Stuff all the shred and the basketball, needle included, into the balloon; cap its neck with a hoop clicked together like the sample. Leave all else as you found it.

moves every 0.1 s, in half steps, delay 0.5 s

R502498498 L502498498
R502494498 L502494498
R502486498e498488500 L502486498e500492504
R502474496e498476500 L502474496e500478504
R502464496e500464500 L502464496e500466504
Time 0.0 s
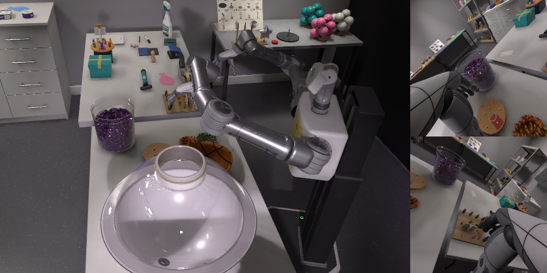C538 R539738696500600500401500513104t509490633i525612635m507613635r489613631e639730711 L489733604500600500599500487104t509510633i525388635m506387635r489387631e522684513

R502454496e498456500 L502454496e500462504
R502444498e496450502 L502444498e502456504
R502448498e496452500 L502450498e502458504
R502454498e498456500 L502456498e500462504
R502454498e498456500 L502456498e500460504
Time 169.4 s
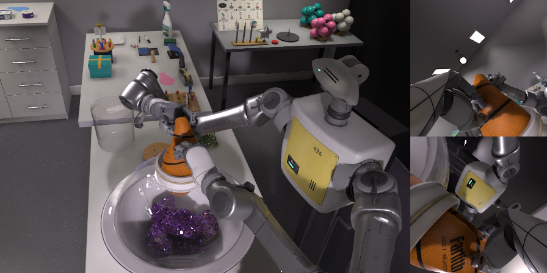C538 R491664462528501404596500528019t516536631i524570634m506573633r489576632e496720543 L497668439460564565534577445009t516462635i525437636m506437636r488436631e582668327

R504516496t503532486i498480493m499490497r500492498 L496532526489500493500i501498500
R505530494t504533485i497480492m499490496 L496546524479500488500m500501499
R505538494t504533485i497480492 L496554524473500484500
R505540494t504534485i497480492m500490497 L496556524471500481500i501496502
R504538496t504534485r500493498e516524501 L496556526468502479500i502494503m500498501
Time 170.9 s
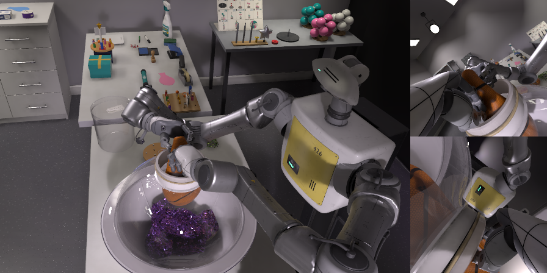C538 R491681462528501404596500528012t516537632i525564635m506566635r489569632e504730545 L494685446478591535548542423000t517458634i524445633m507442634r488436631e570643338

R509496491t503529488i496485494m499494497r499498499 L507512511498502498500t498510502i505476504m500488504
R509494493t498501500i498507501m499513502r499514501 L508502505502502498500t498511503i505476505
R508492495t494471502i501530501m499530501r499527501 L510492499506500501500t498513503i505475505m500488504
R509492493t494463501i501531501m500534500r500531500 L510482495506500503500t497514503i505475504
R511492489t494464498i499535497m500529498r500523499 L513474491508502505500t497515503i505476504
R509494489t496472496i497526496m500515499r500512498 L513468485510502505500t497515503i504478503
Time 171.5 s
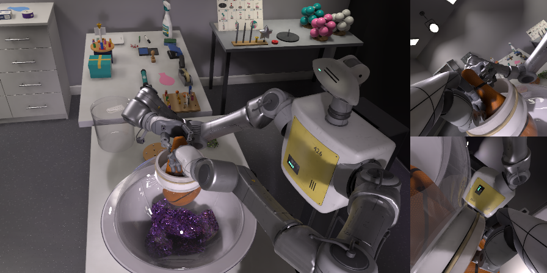C538 R491681463528501404596499528011t516537633i527564635m507566635r489568632e504730546 L495685446477591535548542423000t517457633i524442634m506439635r488436631e570644338

R506492495t497482496i498515497m500504500r500504499 L511464487504500502500i503483502m501493501
R502490504t499493498i500499500m500498501 L504458496494500495500i502487501m500504498
R499488514t501506501i501492501m500497500 L500454504489500493500t500497499i500497500m500509497
R497488516t502511503i501492502 L501452508487500493500t502491498i498511499
R499488514 L502452504487500491500t502491498i497518498m500505498
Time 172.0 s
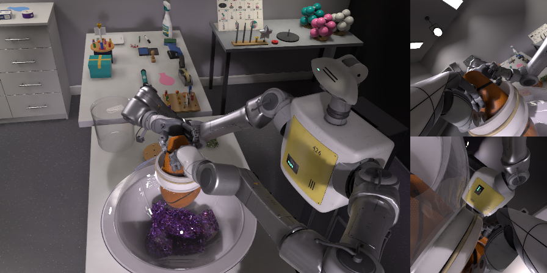C538 R491680463528500404596500528090t510498634i525603636m507604635r489602632e503730545 L496682444475588540546548425014t517462634i526432637m506431638r488436631e575644335

R499488510t501505501 L504450500487500491500t501494499i497516498
R496484522 L504462502487500493500i498510498e488470523
R490480541 L501478508488500495500e486474525
R487478557 L499490516490500495500
R485476561e495476532 L496494518492500495500
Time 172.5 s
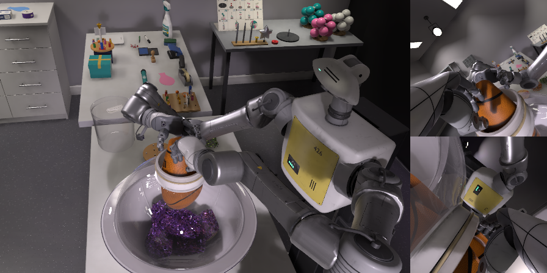C538 R490678465528500404596500528093t510495633i525605635m506604635r489604631e502728546 L496671442479591535548541422020t516466635i527424638m507436636r488436631e576633339

R485476559e495474530 L497494516492500495500
R485476557e496476526 L497494514492500495500
R485476555e496476524 L499494514492500495500
R485476555e496476524 L499494514490498495500
R490480541e497482516 L501494512
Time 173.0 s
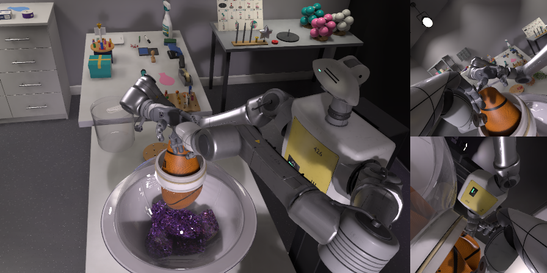C538 R488673475528500404596500528089t510498634i525604636m506604635r489605631e502724552 L496665444485595525550530419009t516462634i525437635m507437635r488436631e572627344

R498490520e497490506
hold
L505498494500500500500
hold
hold
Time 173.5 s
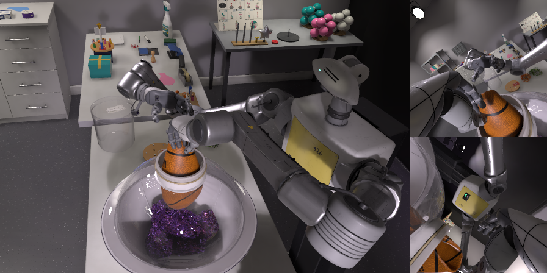C538 R483668490528500404596500528089t510498634i525604636m506604635r489605631e501719560 L495664448489598518551521417008t516462634i525437635m507437635r488436631e568622350

hold
L502498500
L500498500
hold
hold
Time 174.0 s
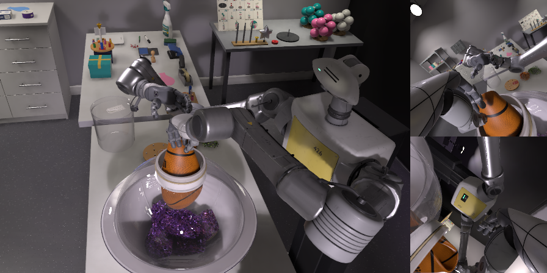C538 R483667491528500404596500528089t510498634i525604636m506604635r489604631e501718560 L495663448489598518552521417008t516462634i525437635m507437635r488436631e568622350

hold
L504516502498500500500
L501532506496500498500
L499540510
L499540510496500498500
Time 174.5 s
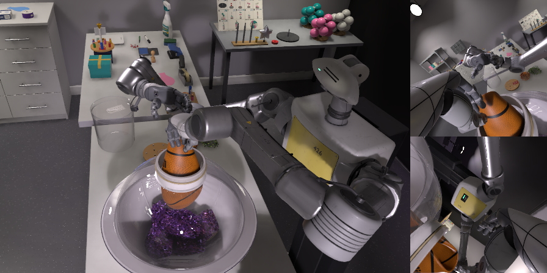C538 R483667491528500404596500528089t510498634i525604636m506604635r489605631e501718560 L494663449489598518552521417008t516462634i525437635m507437635r488436631e568622350

L501540508
L503542508496500498500
L501546508496500498500m500500501e481510512
L499542510496500498500i500497501m500499501
L499524508
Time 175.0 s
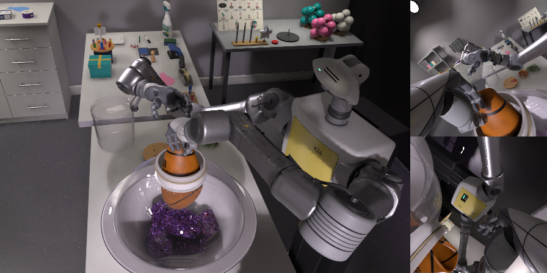C538 R483667492528500404596500528089t510498634i525604636m506604635r489604631e501718560 L493670450491598516552518416008t516462634i525438635m507437635r488436631e565624352

L504506502498500500500
hold
Li500501500
hold
hold
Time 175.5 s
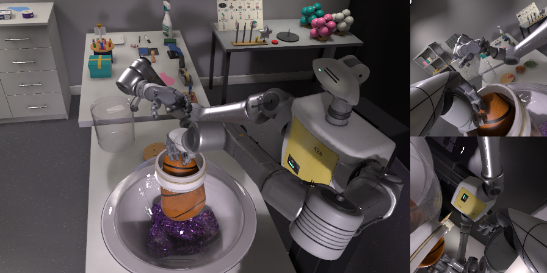C538 R482667491528500404596500528089t510498634i525604636m506604635r489604631e501718560 L493680452493599512552514416008t517462634i525438635m507437635r488436631e561626354

R500498498 L502500500
L502500498
hold
hold
hold
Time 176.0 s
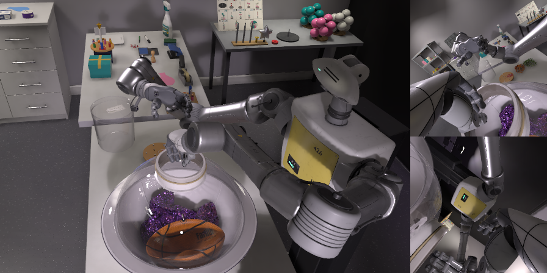C538 R483667491528500404596500528089t510498634i525604636m506604635r489604631e501718560 L493681452493599512552514416008t517462634i525438636m507437635r488436631e562626354

hold
R497504506509508493500 L507466491502500502500
R491508513519518484500 L510432483504500502500
R490508517524522480500 L512414477506500505500
R490508517524522482500 L512414477e525484488
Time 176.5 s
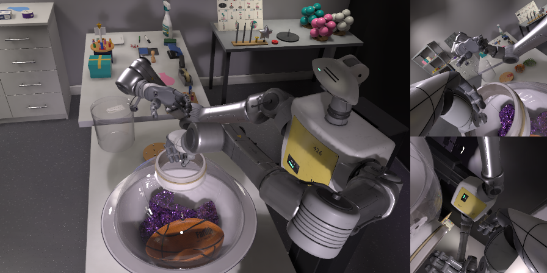C538 R482667491528500404596500528089t510498634i525604636m506604635r489604631e501718560 L493681452493599512552514416008t517462634i525438636m507437635r488436631e562626354

R491510515524522482500 L513420469504498502500e529482488
R489510515524522480500 L515426461504494502500e536484483
R487510515522522480500 L525444446504488504500e551488470
R489508513524522482500 L534464435504482504500e566488461
R491510513524522482500 L540486427502478504500e576492458
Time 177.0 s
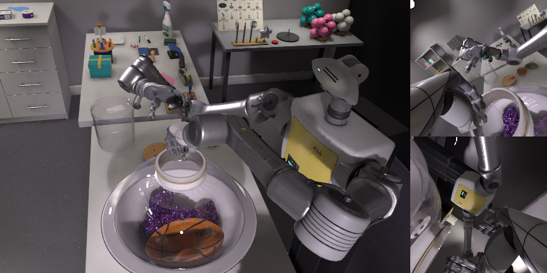C538 R479669494517511402598486516089t510498634i525604636m506604635r489605631e505717568 L494668449491598515552517416008t517462634i525438636m507437635r488436631e567623351

R491510513524522480500 L541500423502474504500e578496461
R487510515522524480500 L541508423500474504500e579502463
R485510515522524480500 L539510425500474502500e577506465
R485510515522524482500 L539512425500474502500e577510468
R487510513522522482500 L539510423500472504500e579512471
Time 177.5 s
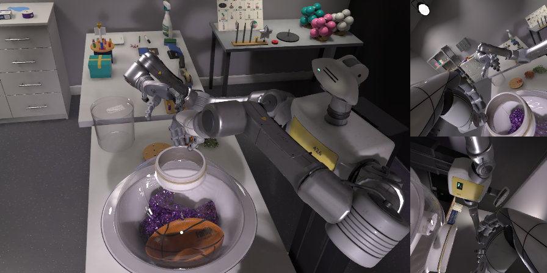C538 R475673498502530405594468491089t510498634i525604636m506604635r489605631e511712580 L499653436486598517560522423008t517462634i525438636m507437635r488436631e583618342

R487510513522524480500 L541510423500472504500e578516475
R487510515522524480500 L541510423500474504500e576518478
R485512515522524482500 L541512425500474504500
R483512515520526482500 L539512425500474502500
R483512515520526480500e518456528 L539512425500474502500
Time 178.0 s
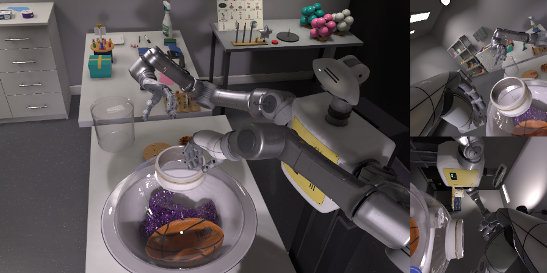C538 R470677503490549414583456465089t510498634i525604636m506604635r489605631e516704590 L508656416479597513576525439008t517462634i525438636m507437635r488436631e606620333

R485512515520526482500 L539512425500474502500
R485512515518526481500 L539510423500472504500
R485512515517526483500 L538510427500474504500
R487508513513520487500 L529508446500480502500e545528494
R491506509509514491500 L519504464500488500500e519532490
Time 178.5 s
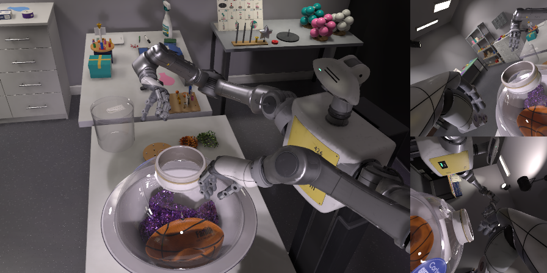C538 R465682507483567428563451440089t510498634i525604636m506604635r489605631e522694597 L518659396473596508587528460008t517462634i525438636m507437635r488436631e627626328

R494506505507510493500 L512504473498490500500e503542484
R494506505506510495500 L512504475498490502500e501548484
R495502506505510494500 L516504473500490502500e505546486
R495502508506512495500 L521504470500490500500e509538491
R493506509511516491500 L526504456500486502500e524536496
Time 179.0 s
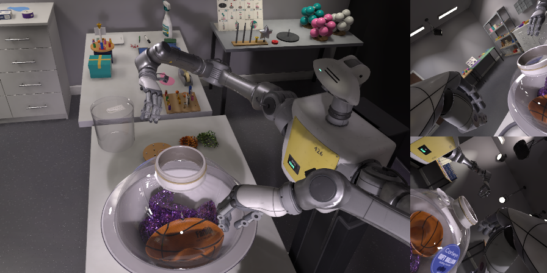C538 R460685511481579442541453422089t510498634i525604636m506604635r489605631e525685602 L526661378469595502593531479008t517462634i525438636m507437635r488436631e641634326

R487510513511522487500 L531508442500480504500e544526506
R483514515513526485500 L536510431500476504500e574488526
R483516517514528483500 L538512429500474502500e591424562
R480516518514530483500 L538510429500472502500e589386588
R478516522513532485500 L538510429500472504500
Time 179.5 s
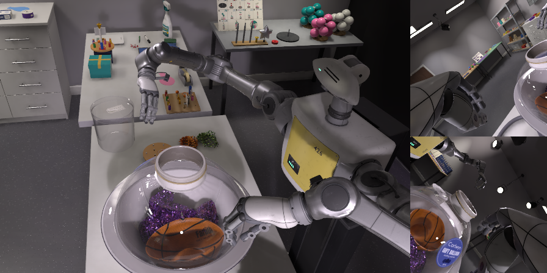C538 R458688513481584449530455416089t510498634i525604636m506604635r489605631e527680603 L529663371468595499594532487008t517462634i525438636m507437635r488436631e646645324

R476518522513532485500 L538510427500474504500
R476518518513532485500 L539514423500474504500
R477518516511534487500 L539512421500472504500
R476516518511534489500 L539512421502472504500
R478516520511534489500 L539512425500472504500
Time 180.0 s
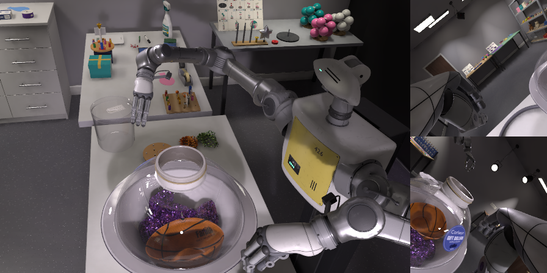C538 R453692518484592464501464407089t510498634i525604636m506604635r489605631e530669605 L538665352466594491593535509008t517462634i525438636m507437635r488436631e667626340

R478518520509536489500 L538512427500474504500
R476520522509536491500 L538510427500474504500
R476520522509536491500 L539510425500472504500
R476518522507536493500 L537512425500472502500
R476520522506536495500 L537512425500472502500
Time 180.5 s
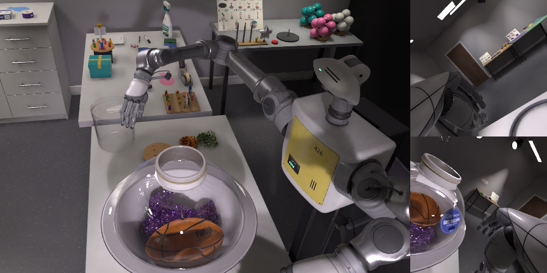C538 R446698524489597478469475408089t510498634i525604636m506604635r489605631e531659605 L547668332465592484587538531008t517462634i525438636m507437635r488436631e676621350

R476522522506536495500 L536510431500474504500
R476522522506538495500 L531508438500476504500
R474520522506538497500 L524506454500482502500
R474520522506538497500 L517504469498490500500
R476520522506534497500 L509502485498494500500
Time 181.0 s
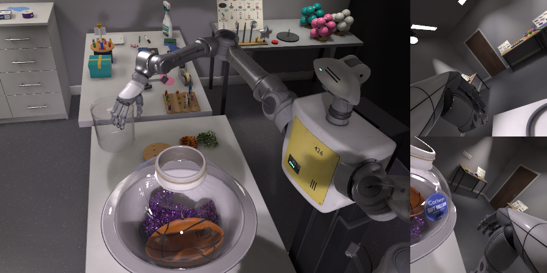C538 R439703530493599488439486422089t510498634i525604636m506604635r489605631e531655604 L556672312467591476576540551008t517462634i525438636m507437635r488436631e679622352

R478518520504532498500
R485514515504524498500
R491506509504516498500
R498502504
hold
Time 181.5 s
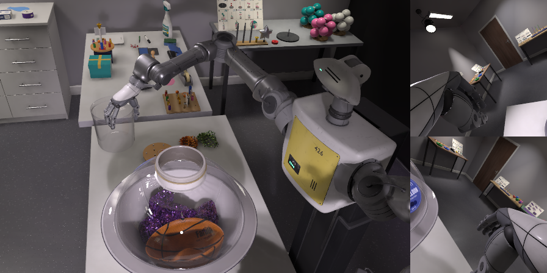C538 R432709537496600495416494446089t510498634i525604636m506604635r489605631e528659603 L562674299470591471566542563008t517462634i525438636m507437635r488436631e680624351

hold
hold
hold
R502498502
L502498502
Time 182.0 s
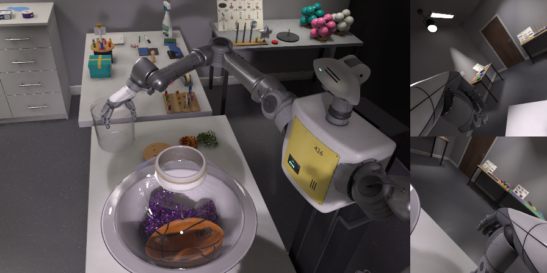C538 R429712539497600498409497460089t510498634i525604636m506604635r489605631e526663602 L562674299470591470565542563008t517462634i525438636m507437635r488436631e680624351

R504498502
hold
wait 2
B499499500
B497495499
R502498502 B494489497
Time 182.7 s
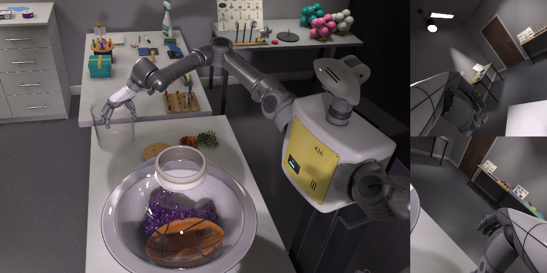C538 R429712540497600499409497459089t510498634i525604636m506604635r489605631e526662603 L562674299470591470565542563008t517462634i525438636m507437635r488436631e680624351

B489482496
B485475494
B481468493
B478462491
B474457490
B471453489
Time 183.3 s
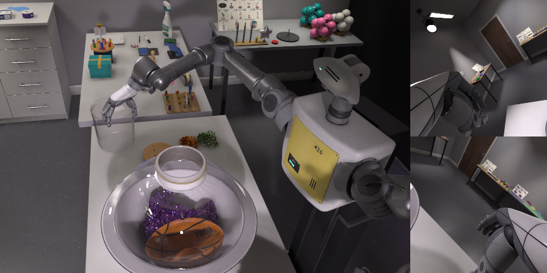C538 R430712545497600499408497460089t510498634i525604636m506604635r489605631e528662608 L561674303470591471566542563008t517462634i525438636m507437635r488436631e679624356

B469449488
B467445487
B465441486
B463438485
B462437485
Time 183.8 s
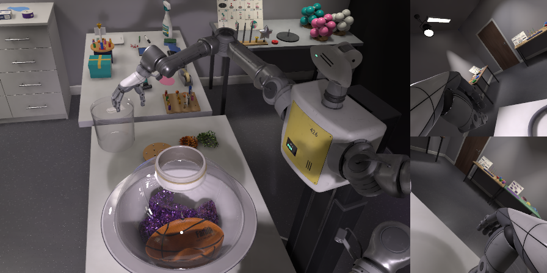C538 R435712575497600499407497463089t510498634i525604636m506604635r489605631e535662635 L559674329469591472568542560008t517462634i525438636m507437635r488436631e678624377

B461437485
B462437485
B462438485
B463439486
B465441486
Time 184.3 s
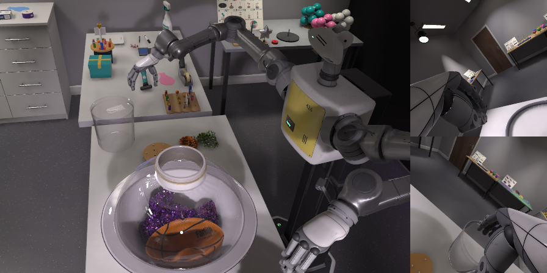C538 R445712621497600499405497468089t510498634i525604636m506604635r489605631e548662675 L556674369467591473571542557008t517462634i525438636m507437635r488436631e678624410

B467444487
B468448487
B471453489
B474458490
B478463491
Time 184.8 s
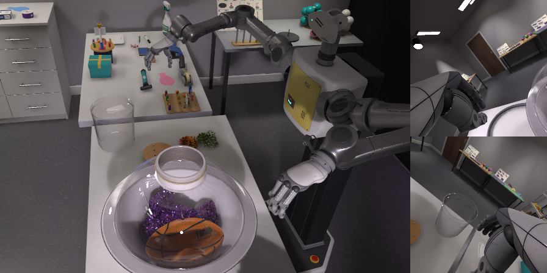C538 R458712668497600499404496473089t510498634i525604636m506604635r489605631e564663716 L556673410466591475574542553008t517462634i525438636m507437635r488436631e679624445

B481468492
B485475494
B489481496
B493488497
hold
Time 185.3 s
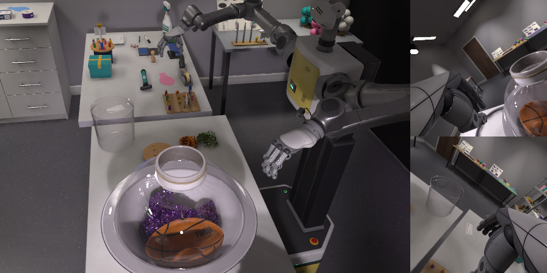C538 R470712702497600499403496477089t510498634i525604636m506604635r489605631e577663746 L557673441465591476576542550008t517462634i525438636m507437635r488436631e681624470

hold
hold
hold
hold
hold
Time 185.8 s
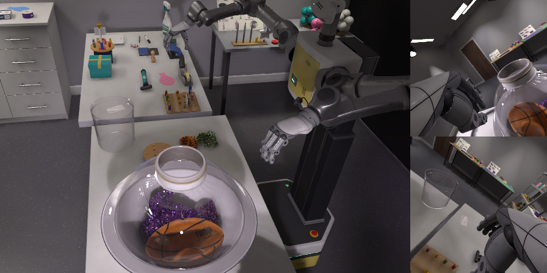C538 R474712715497600499402496478089t510498634i525604636m506604635r489605631e582663756 L557673452465591477576542549008t517462634i525438636m507437635r488436631e682624479

hold
hold
hold
R502502500 L502502498
R504512500e498518500 L504512500e498516498
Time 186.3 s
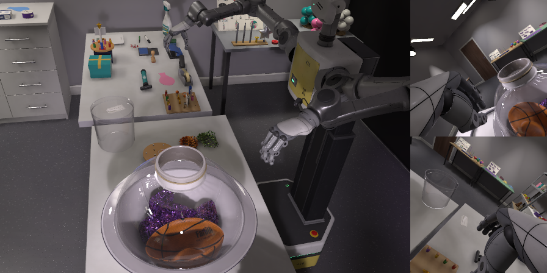C538 R474712714497600499402497478089t510498634i525604636m506604635r489605631e582662756 L557673452465591477576542549008t517462634i525438636m507437635r488436631e683624479

R504528500e498534500 L504528502e498532498
R502544500e498546500 L502544500e496544498
R502552500e496552500 L502554500e496550496
R502550500e498552500 L502554500e496550496
R502546498e498550500 L502546500e498546498
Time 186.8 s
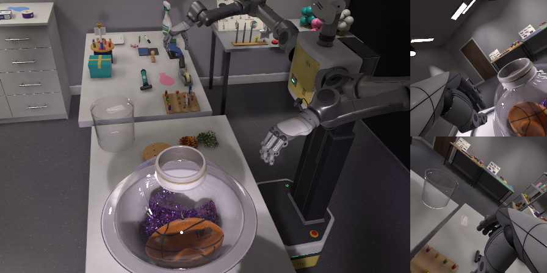C538 R474713714497600499402496478089t510498634i525604636m506604635r489605631e582664756 L557675451465591477576542549008t517462634i525438636m507437635r488436631e683625479

R502542500e498548500 L504542498e498546498
R504540500e498546500 L504540500e498544498
R504538500e498544500 L502540500e498542498
R502538500e498544500 L502540500e498542498
R502530500e496542500 L502532500e498540500
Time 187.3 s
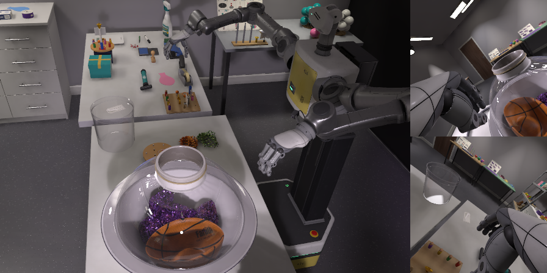C538 R474726714497600499402497478089t510498634i525604636m506604635r489605631e582676756 L557688451465591477576542549008t517462634i525438636m507437635r488436631e682637479

R502516500e498530498 L502518500e500528502
hold
L504498500
hold
hold
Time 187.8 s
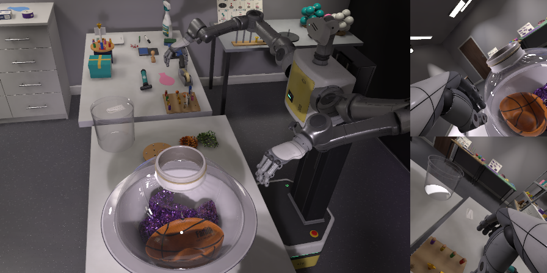C538 R474737714497600499402497478089t510498634i525604636m506604635r489605631e582687756 L557698451465591477576542549008t517462634i525438636m507437635r488436631e682648479

hold
Ri499500500m500498500
Rt500498500i497503500m499484497r500490500
Rt499495500i494506499m499461482r499466491
Rt499493500i493507499m500450458r500442462
Rt499494500i494505499m501462454r500451444
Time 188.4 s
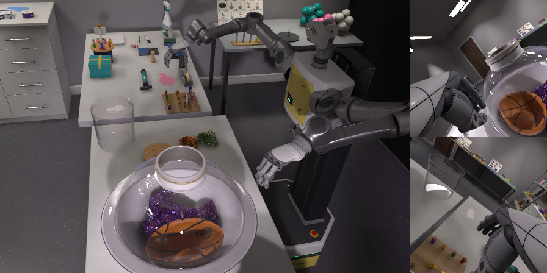C538 R474737714497600499402497478089t510498634i525604636m506604635r489605631e582688756 L557699452465591477576542549008t517462634i525438636m507437635r488436631e683649479

Rr502475456
hold
Rm500499493r501499493
Rt500501500r500501495
R504522502t501506501i500496501
